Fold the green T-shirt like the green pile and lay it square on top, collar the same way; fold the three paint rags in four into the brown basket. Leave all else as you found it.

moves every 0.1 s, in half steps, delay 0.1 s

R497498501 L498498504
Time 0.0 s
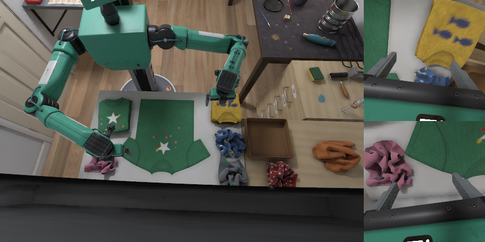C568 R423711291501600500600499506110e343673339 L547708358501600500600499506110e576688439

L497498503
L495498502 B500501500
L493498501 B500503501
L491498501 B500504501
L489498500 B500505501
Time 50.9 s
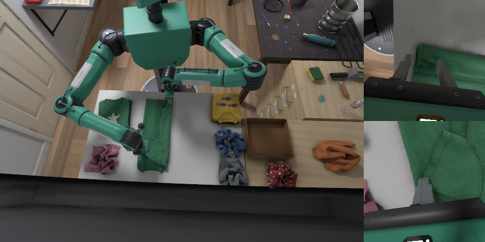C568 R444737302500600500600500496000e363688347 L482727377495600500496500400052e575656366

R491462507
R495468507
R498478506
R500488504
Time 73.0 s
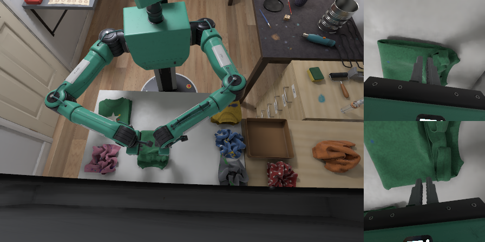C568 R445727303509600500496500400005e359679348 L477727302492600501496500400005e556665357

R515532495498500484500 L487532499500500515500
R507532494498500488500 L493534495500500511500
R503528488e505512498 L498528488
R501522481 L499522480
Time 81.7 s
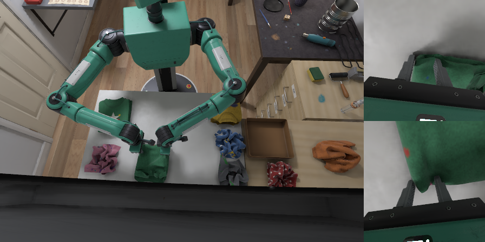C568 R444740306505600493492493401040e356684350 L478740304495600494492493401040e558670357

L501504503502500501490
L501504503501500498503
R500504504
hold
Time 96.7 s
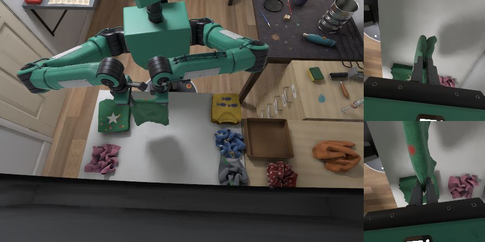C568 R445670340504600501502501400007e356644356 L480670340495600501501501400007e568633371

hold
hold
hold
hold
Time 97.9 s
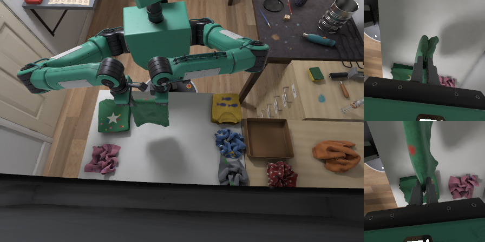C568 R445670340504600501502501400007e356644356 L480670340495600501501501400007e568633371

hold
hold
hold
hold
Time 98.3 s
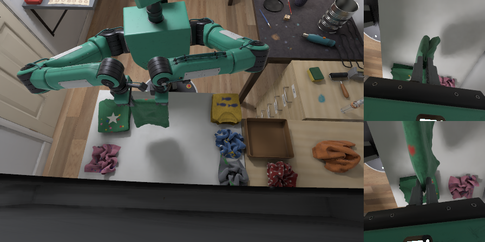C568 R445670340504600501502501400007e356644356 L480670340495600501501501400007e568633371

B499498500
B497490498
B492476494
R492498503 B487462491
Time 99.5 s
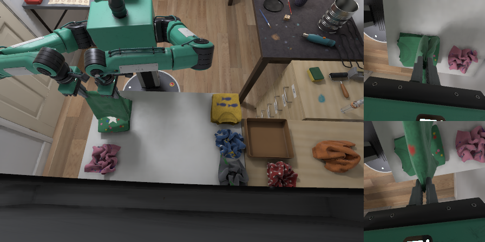C568 R391670352505600500494500400007e305644373 L425670349495600501494501400007e518633374

hold
hold
hold
hold
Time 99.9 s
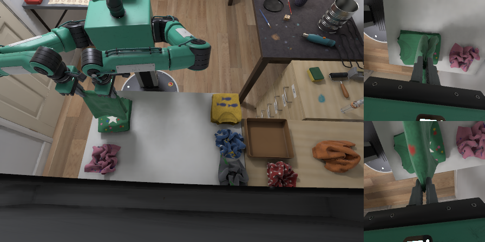C568 R390670352504600500494501400007e301644375 L424670349495600501493501400007e514633374

hold
hold
R504498502
hold
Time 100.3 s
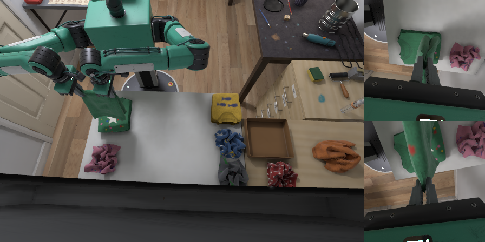C568 R389670352505600500494500400007e301644375 L423670350495600501493501400007e513633374

hold
hold
hold
hold
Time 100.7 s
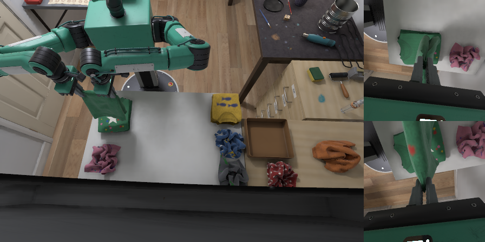C568 R389670352505600500494501400007e301644375 L423670350495600501493501400007e513633374

hold
hold
hold
hold
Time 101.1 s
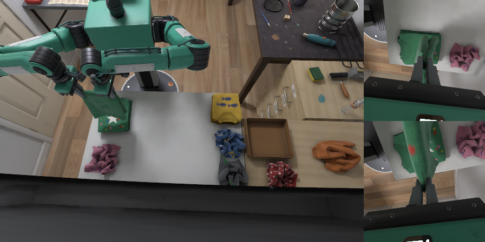C568 R389670352505600500494501400007e301644375 L423670350495600501493501400007e513633374

hold
hold
hold
hold
R496498509500498500500 L497498512500498500500
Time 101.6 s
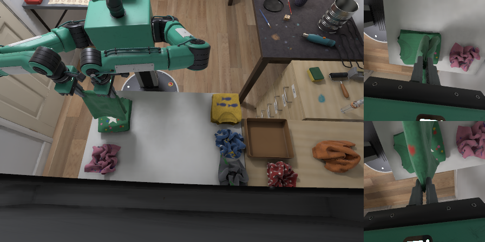C568 R389670352505600500494501400007e301644375 L423670350495600501493501400007e514633374

R491498516500496500500e488490513 L491498522500496500500
R486498524500496500500e482482523 L486498533500496500500
R483498530500494500500e480488522 L483500541500494500500
R484500533502492501500 L482500544502492501500
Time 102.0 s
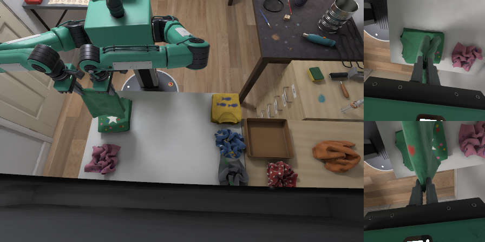C568 R387670355505600500496501400007e298642378 L421670355495600501496501400007e513632374

R484500533502492501500 L483500543502492501500
R484502534503492499500 L484502543502492501500
R486502535503494499500 L485502546501492498500
R489502539502494501500 L487502547501494498500
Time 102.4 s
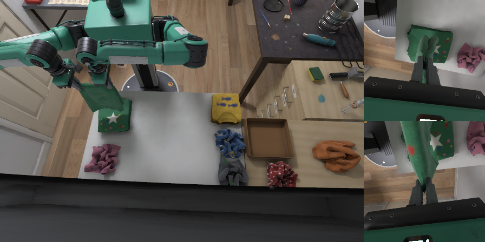C568 R383671362505600502502502400007e294642381 L417671363495600502502502400007e511630375

R490502539502492501500 L490502546502494501500e494488504
R492502540502492501500 L494504545502492501500e498488506
R494502541502494501500 L496506546502492501500e498492506
R496504542 L496506546502496501500e498496504
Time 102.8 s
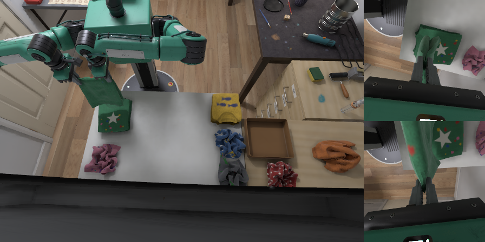C568 R381672370504600503507503400007e291643384 L415672373495600502507503400007e509627376

R498506542503498499500 L496506546e497496501
R499508545 L498508547504500500500e498498499
R498512547504500502500 L498512547
R499514545504500502500 L499514545504500502500
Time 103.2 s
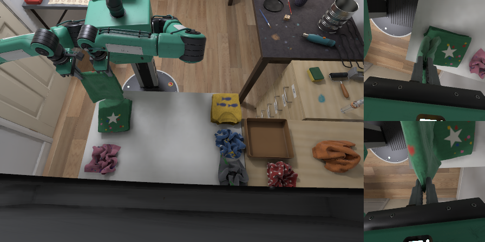C568 R380674379505600505508504400007e288644386 L414674382495600504508505400007e509626377

R500514543 L500516543
R499520540503500499500e489504511 L499520539504500500500
R497526538504500500500e489504511 L499526534504500500500
R499534523504500500500 L499534523504500500500
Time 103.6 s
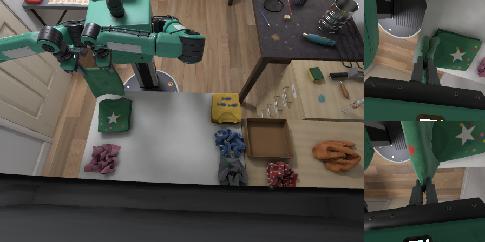C568 R379678388505600507508506401007e286644388 L413678391495600506508507401007e508626376

R503538510506500500500 L503540510504500502500
R503538497506500500500 L503538497506500500500
R503534486506498502500 L503534486506500500500e505526487
R504524474506498502500 L504524474506500500500e508524490
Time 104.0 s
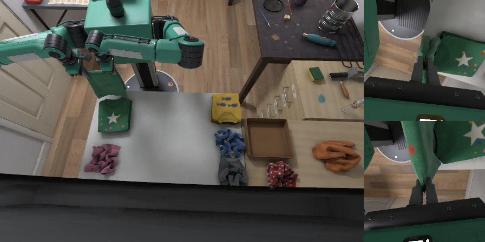C568 R379686389504599511508511401007e285648388 L413686392494599510508511401007e507630374

R505514466506500500500 L505514466506500500500
R505510461506500500500 L505510461506500502500
R503512460506500500500 L505512461506500502500
R504512463508500501500 L505514461508500501500
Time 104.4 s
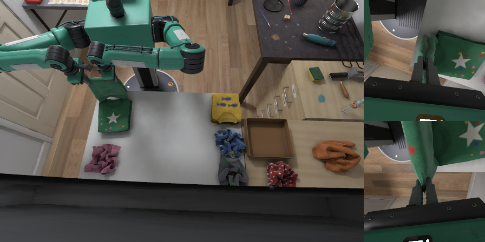C568 R380690381503599516509516402007e287651385 L413690384494599515508515402007e509635371

R504512463508500501500 L505512461508500501500
R504512463508500501500e511510485 L505512461508500501500
R504514463508500501500e512506486 L506514464508500501500
R506516464508500501500 L505516466509500499500
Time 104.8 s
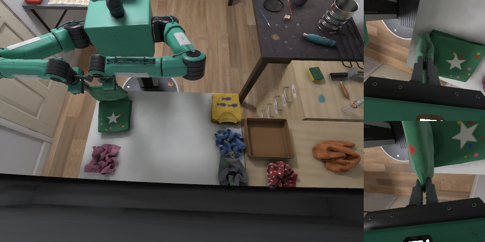C568 R380693372503597522508522403007e289654382 L414693375493597522508522403007e511642369

R505518466508500501500 L504518465509500499500e499522491
R504520465508500501500 L504520465508500501500
R504522465508500501500 L503522467508498501500
R505524467508500501500 L505524467508498501500
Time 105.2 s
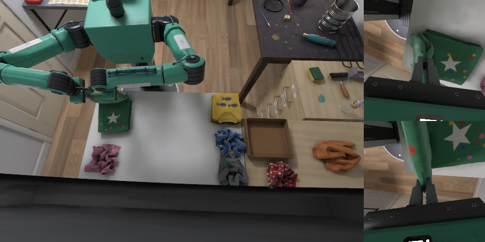C568 R381698364502596529508529405007e292656378 L415698367493596528508529405007e510647367

R505524472508500501500 L504524469506500500500
R505520478506500500500 L505520478506500500500
R502512486 L503514486
R502504494 L502506494
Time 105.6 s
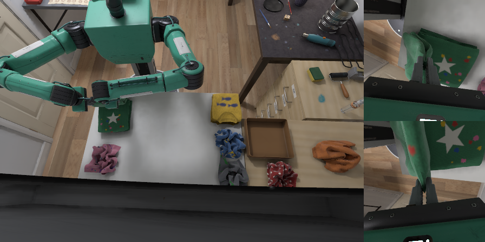C568 R382703358502594534508534406007e295660375 L416703361492594534508534406007e510652365

R502500501500500500500
hold
hold
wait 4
R502500496502500501500 L502500494502500501500
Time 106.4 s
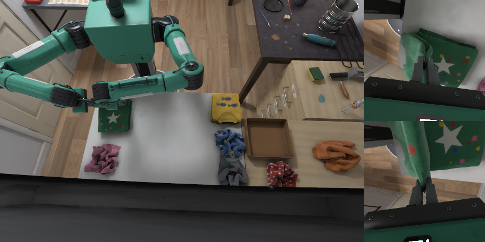C568 R382703357502594534508534406007e295661374 L416703360492594533508534406007e510653365

R503502488504500500500 L503504486504500502500
R505506478504500500500 L504508480504500500500
R504510474504500500500 L504510476504500500500e489508495
R504512474506500500500 L502510473506500500500
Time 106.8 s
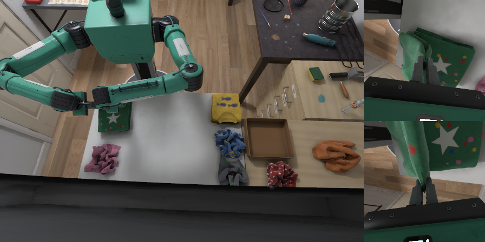C568 R382704354502593537508536407007e296662373 L416704357492593536508536407007e509655365

R504512476506498500500 L504512474506500502500
R504514476506498500500 L504516474506500502500
R504514476506500502500 L504516476506502500500
R504516476504500502500 L503516477
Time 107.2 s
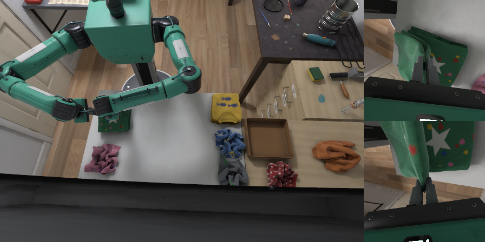C568 R382708348502591541508541409007e299664370 L416708350491591540508541409007e508658364

R504518476504500500500 L503518477504500500500
R503520477504500500500e515506489 L503518477
R504520480504500502500 L503522477504500502500
R504520480504500502500 L504522480504500502500
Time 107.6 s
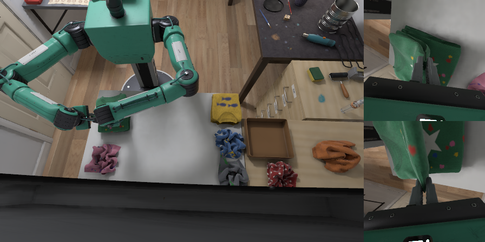C568 R383712342501590545508544411007e303666368 L417712345492590543507544410007e505662362

R504522480504500500500 L503522482504500500500
R503524482504500500500 L503524482504500500500e485516494
R502524484504500502500 L503526482504500502500e485516494
R502524484504500502500 L503524482504500502500
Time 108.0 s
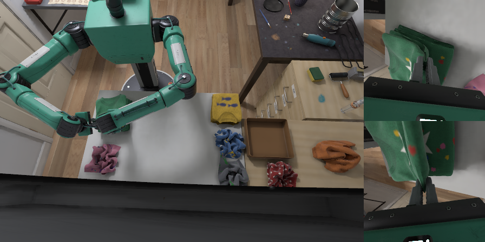C568 R383717338501588548508547412007e306668366 L417717341491588547507547412007e503666361

R502526484 L502526484504498500500
R502526486504500500500 L502526486
R503526488504500500500 L503526488502500501500
R503526488504500502500 L503526488504500502500
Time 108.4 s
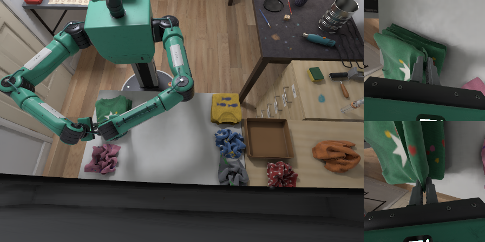C568 R384723334501586550508550414007e309671364 L417723337491587549507550414007e501670360

R503526488504500502500 L503528488504500500500
R502522490 L502522490
R502514494 L502514496502500501500
R502506501500500500500 L503506499
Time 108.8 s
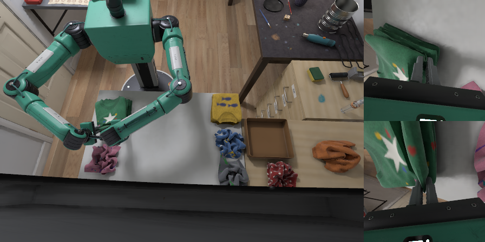C568 R384728331500585552507552415007e311674362 L418728334491585551507552415008e498674360

hold
R500502500
hold
hold
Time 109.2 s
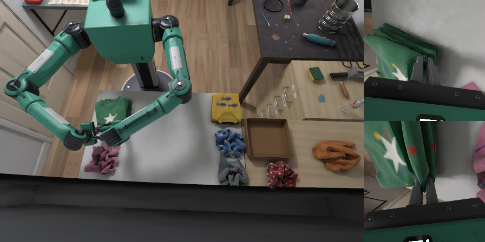C568 R384729331501585553508553415008e312675362 L418729334490585552507553415008e498675360

R501498503500500500507 L501498503498500499507
R501496503500500500518 L501496503498500499518
R500492500 L501492503
R501488503 L501488503
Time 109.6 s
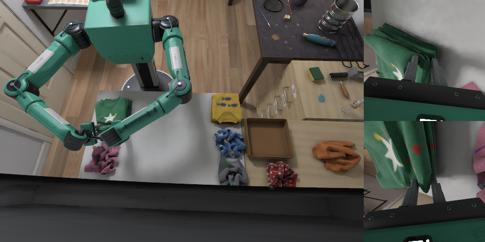C568 R384729331501585553508553416026e312675362 L418729334491585552507552415026e498675360

R501488503 L501488503
R502490501 L502490501e496490500
R501480492e510486496 L503480493
R501464483e516470493 L505464483
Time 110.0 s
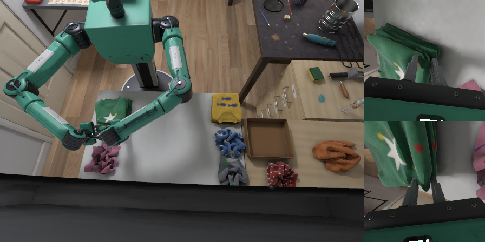C568 R384727331501585553508553415026e312674362 L418727334491585551507552415026e498673360

R501444470e525446493 L506444470
R501440466e534438490 L507440466
R501458477e526458494 L506460479
hold
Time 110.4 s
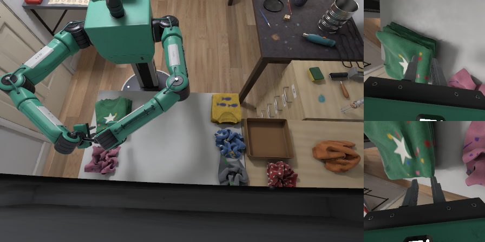C568 R384716324501585553508553415026e316664361 L419716327490585551507552415026e495667360

R501498503 L501498503
hold
hold
R504492510493500497510 L497492512495498502509
R506486522486498497527 L492484525487496501527
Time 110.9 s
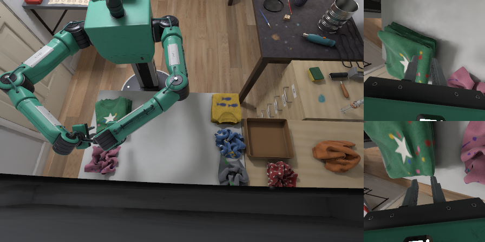C568 R384715324501585553508553415026e317662361 L419715327491585552507552415026e495666360

R506480537479498494500 L488478540480494502500
R506478544476498490521 L484478550475492503519
R504482547474498489500 L483484551472492504500
R504488547473496491515 L486488550471492503515
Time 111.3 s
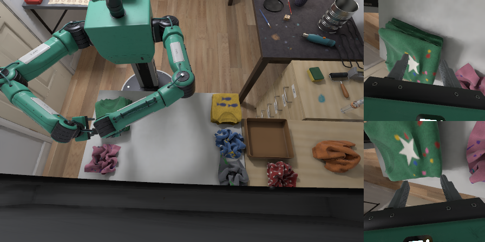C568 R385712330504591541511540409070e308659365 L416712334487591539510540409070e502662362

R502494548473496491500 L488494551472492504500
R501496550474498489500e453492537 L489496554475492503500
R497502555477500493500 L490502556478496500500e517472511
R494508558482500497500 L491508559481498499500e507470509
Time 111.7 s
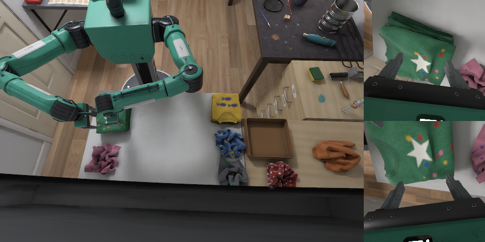C568 R385711340510597522515520403085e298657373 L413711345484597518515521403085e510656365

R494514558484500498500 L493514560484500498500e504480506
R493522553484500498500 L495522554484500498500
R494534541484500498500 L496534542484500498500
R496544526486500497500 L498542527486500498500
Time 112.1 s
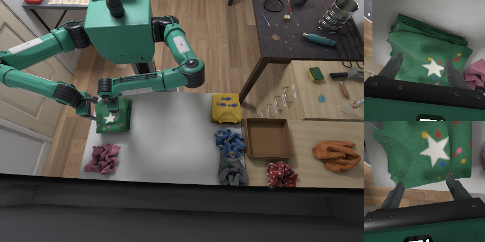C568 R384714352512599508516506401085e289657380 L411714357485599505516507402085e511651366

R499540513 L502540512492500499500
R502530505 L503532503
R502516501 L502516501
L501504503
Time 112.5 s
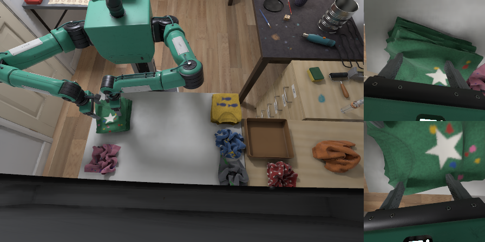C568 R383722355514599502516500401085e287661382 L411722360486599498516500401085e510652365

R501498503
hold
hold
R502500501 L502502501
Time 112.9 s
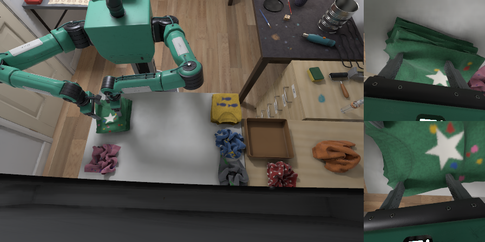C568 R383723356514599502516500401085e287661382 L410723360486599498516500401085e509653365

R502502501 L501504503
R501506503 L501506503
R501508503 L503508503
R502508501 L504508502
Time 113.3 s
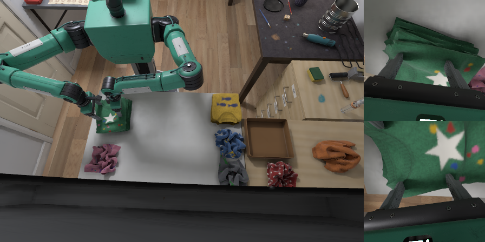C568 R383724356514599502516500401085e287662382 L410724360486599498516500401085e509653365

R502508501 L502508501
R501508503 L502508501
R501508503 L501508503
R501508503 L501508503
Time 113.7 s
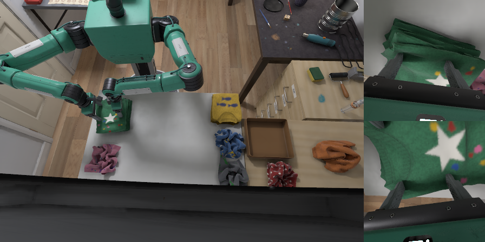C568 R383726355514599502516500401085e287663381 L411726360486599498516500401085e509655365

R501508503 L501510503e498502499
R502508501497498501500 L501510503
R502510501 L501510503
R501510503500500500500 L504512502
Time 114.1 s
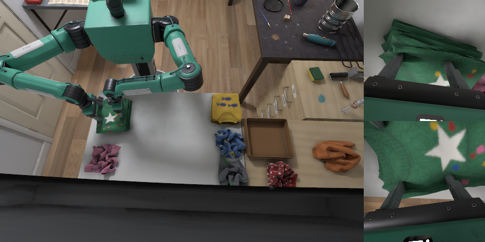C568 R383728355514599501517499401085e287664381 L410728360486599498516500401085e509655365

R502498501500500500500 L502498501
hold
R502500501
hold
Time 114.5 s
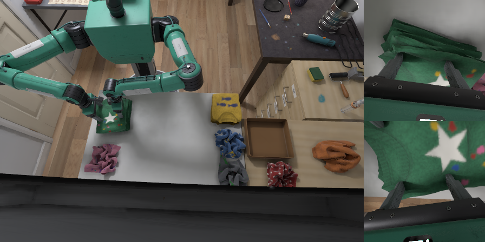C568 R383728355514599501517499401085e287664381 L411728360486599498516500401085e509655365

hold
hold
R501482503 L501482503
R501462503500500500497 L501462503500500500497
R502442501500498500500 L503444503
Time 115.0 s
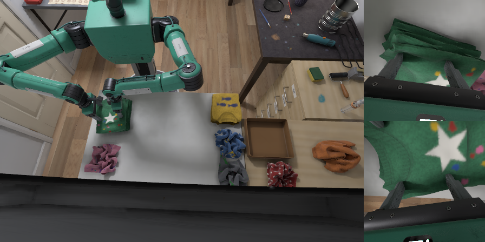C568 R383726355514599501517499401085e287664381 L410726360486599498516500401084e509655365

R500434500499494502497 L504436500500500500497
R497442490498482504500 L511442489501496498500
R495454481498474504495 L518454477503494499495e511478511
R492464467497470503500 L525466465503494499500
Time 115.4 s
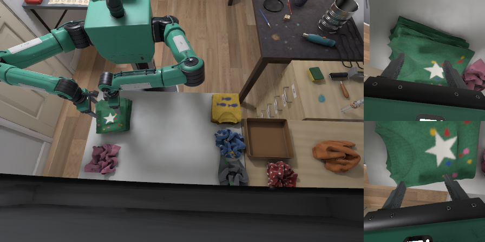C568 R382714354512599502526499403074e287659382 L412714358487599498518500402074e511649367

R490468457496468505495e512484492 L532468455501494498495
R488470450496468505500 L537472446501494498500
R488474445496470505495 L540474441503494497495
R487480443496470505500 L535480441503494497500
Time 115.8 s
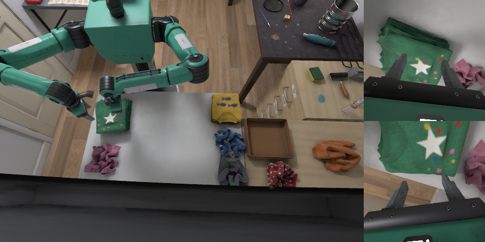C568 R380707344509600502547497412064e289656381 L419707348488599499522502402064e515647369

R488484445496470505496 L530484443501494498496
R492490451496470505500 L523490449501494498500e500500500
R494494456497470503497 L516494455501492498497
R496496462497468503500 L508496460500490500500
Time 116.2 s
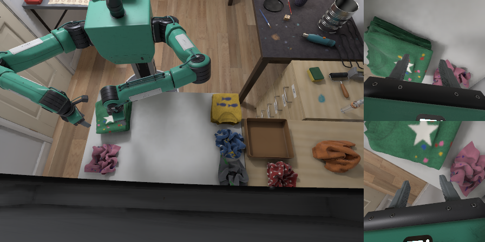C568 R377705332506600501566497425057e292656378 L424705336490599501527503404057e517647369

R497498464497468503500 L504500463501488503500
R498498467499470502500 L504500465501488503500
R500498468499470502495 L505498466501488503495
R500498470499470502500e519498486 L505496467499488502500
